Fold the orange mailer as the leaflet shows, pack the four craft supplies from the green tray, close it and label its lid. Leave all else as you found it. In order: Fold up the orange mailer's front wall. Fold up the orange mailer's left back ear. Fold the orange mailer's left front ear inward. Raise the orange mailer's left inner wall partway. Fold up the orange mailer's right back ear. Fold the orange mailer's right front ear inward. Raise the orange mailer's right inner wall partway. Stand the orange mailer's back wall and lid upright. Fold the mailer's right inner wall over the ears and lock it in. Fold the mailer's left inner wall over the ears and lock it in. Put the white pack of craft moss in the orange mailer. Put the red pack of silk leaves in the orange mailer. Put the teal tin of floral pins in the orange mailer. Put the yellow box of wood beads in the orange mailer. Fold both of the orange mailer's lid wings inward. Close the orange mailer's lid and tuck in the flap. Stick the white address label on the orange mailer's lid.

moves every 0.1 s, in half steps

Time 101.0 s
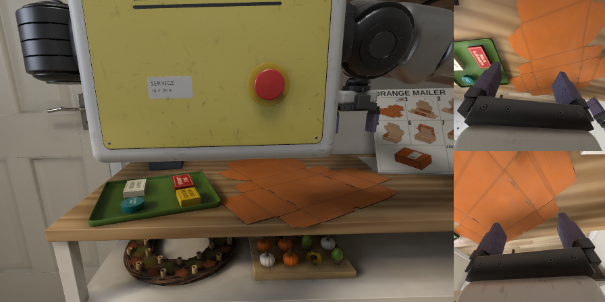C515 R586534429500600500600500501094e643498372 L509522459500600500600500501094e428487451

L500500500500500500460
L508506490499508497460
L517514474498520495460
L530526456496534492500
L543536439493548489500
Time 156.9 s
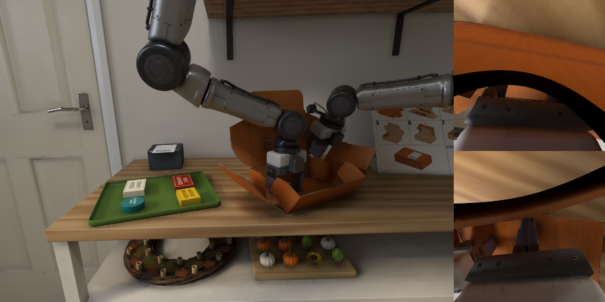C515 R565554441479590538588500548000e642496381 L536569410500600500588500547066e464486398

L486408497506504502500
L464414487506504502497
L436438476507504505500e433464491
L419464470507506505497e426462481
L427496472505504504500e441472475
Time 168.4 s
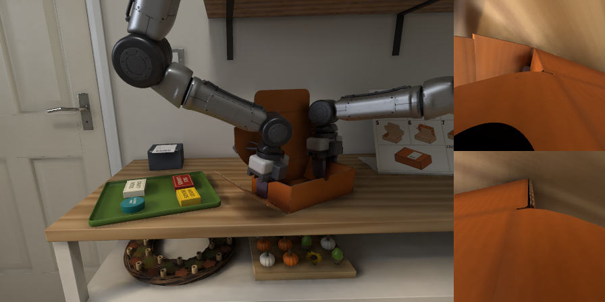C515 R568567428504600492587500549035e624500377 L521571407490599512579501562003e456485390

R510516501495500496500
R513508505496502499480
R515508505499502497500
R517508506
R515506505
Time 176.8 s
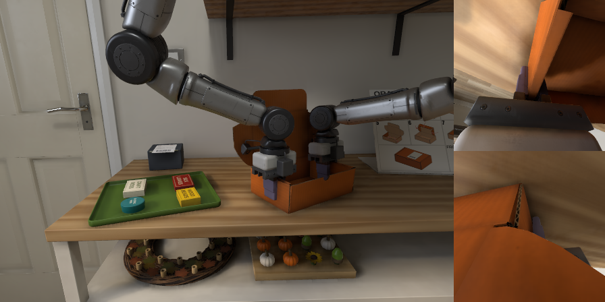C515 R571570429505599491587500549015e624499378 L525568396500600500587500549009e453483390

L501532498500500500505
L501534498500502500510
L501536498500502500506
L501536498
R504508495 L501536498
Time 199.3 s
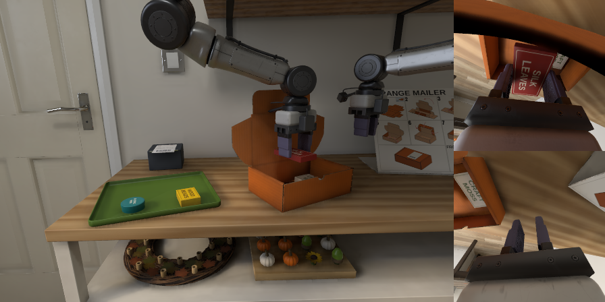C515 R597537432499600500587501549024e649476371 L541545412500600500588500548055e467464404

hold
hold
L495544507500504500500
L492586512500508500500
L493598508
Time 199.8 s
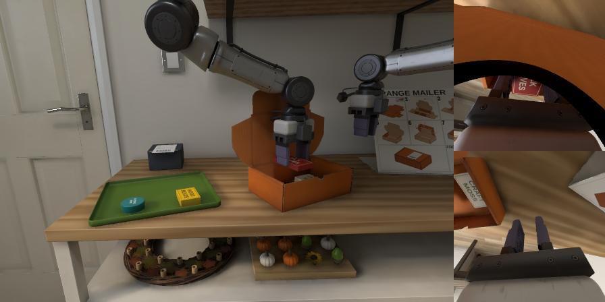C515 R596537432499600500587501549024e649476371 L540554414500600500589500546055e470466402

L496582505e540520489
L499562504
L499542502
L501528498500502500500
L500518500500502500510
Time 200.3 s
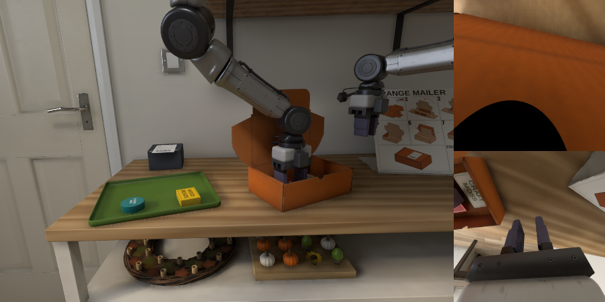C515 R597537431499600500587501549024e649476371 L540569414500600500589500545055e479470400

hold
L500502500
hold
hold
hold
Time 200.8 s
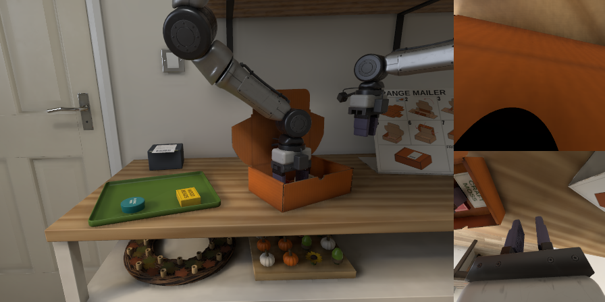C515 R596537432499600500587501549024e649476371 L540570414500600500590500544065e479471399

hold
hold
L500476500
L500448500
L500420500e455476520
L497402497e447470524
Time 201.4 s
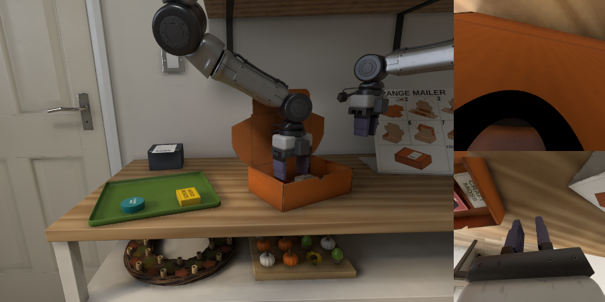C515 R596537431499600500587501549024e649476371 L540558414500600500590500544065e473468401

L484396486e437466516
L464406475500500500517e428466505
L433440462e418468486
L409474451e412470467
L395496442e411470456
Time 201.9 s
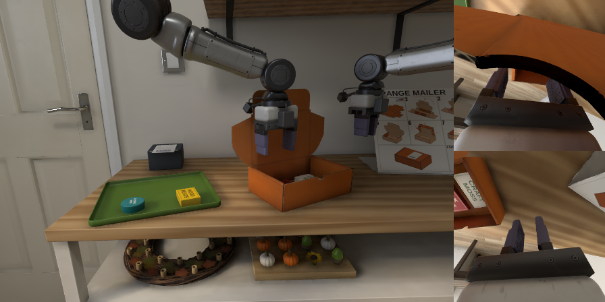C515 R596537432499600500587501549024e649476371 L525541405501600500590499544075e454460400

L395502442e415466451
L393506450e419460453
L392506458e423454454
L387508473e429450460
L384510485e436446465
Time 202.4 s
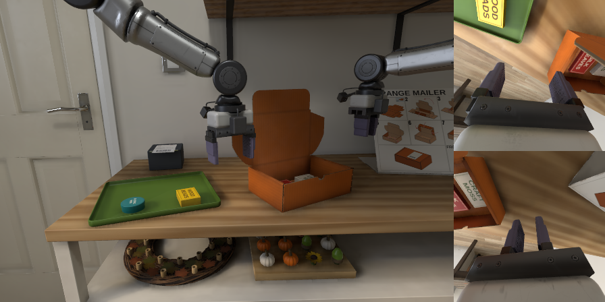C515 R597537431499600500587501549024e649476371 L496543395501600500590499544082e433449388

L384512493e443446469
L384512498e450448472
L384512498e456450474
L384512500e463452479
L384514498e469456481
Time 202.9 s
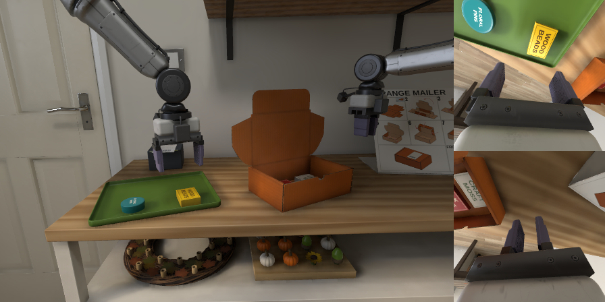C515 R597537431499600500587501549024e649476371 L466546394501600500590499544082e420435381

L384512500e472460482
L388512499e477466486
L396510500e484472490
L416508498e491480497
L441506498
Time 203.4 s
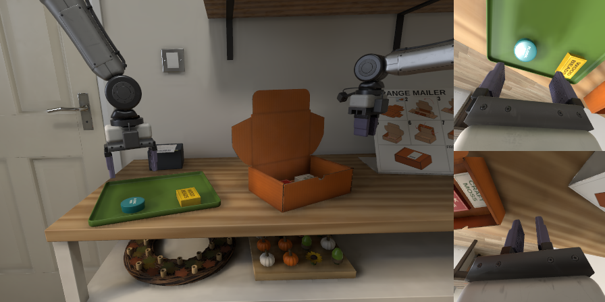C515 R596537432499600500587501549024e649475371 L440549393501600500590499544082e415426378

L470504500
hold
hold
hold
hold
L503538503500500500497
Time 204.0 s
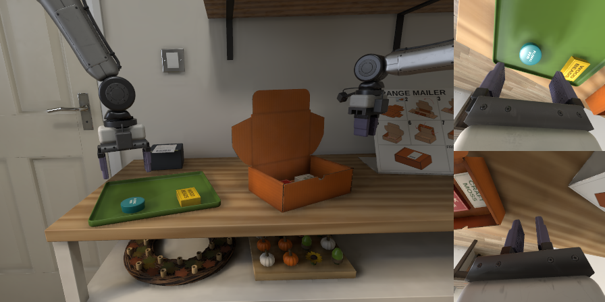C515 R596537432499600500587501549024e649475371 L437550393500600500590500544082e415426378

L504576506500500500496
L507584505
L502568501
L498548499499500502497
L500536500
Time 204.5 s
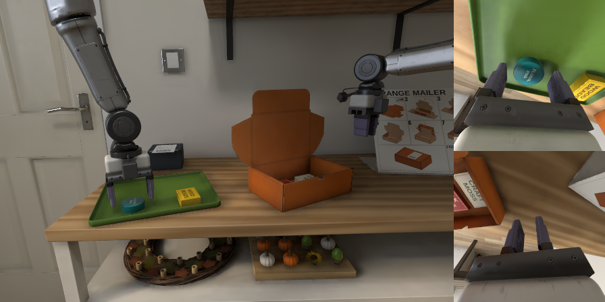C515 R597537431499600500587501549024e649475371 L438567394500600500590500544075e424441382

L499524502500500500497
L500516500
L499508502
hold
L500500500
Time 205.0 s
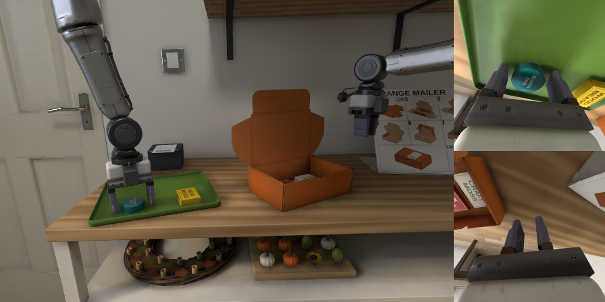C515 R597537432499600500587501549024e649475371 L438571394501600500590500544072e427444384

L500500500500500500497
hold
L500500500500500500497
hold
L500500500500500500497
